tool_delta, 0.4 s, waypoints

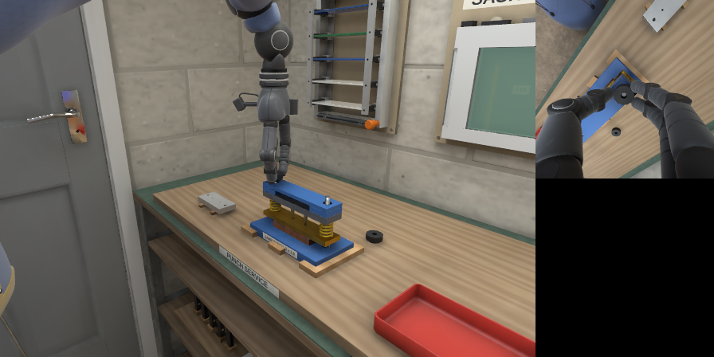R 10 243 745, -1 100 0, 21 1 98, 28, tips 0 -30 176, 15 19 178, -15 22 178. Camera 1170, -1 34 94, 100 2 0

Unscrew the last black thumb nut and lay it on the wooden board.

R500499499500500408482t500511497i500493497m500492498
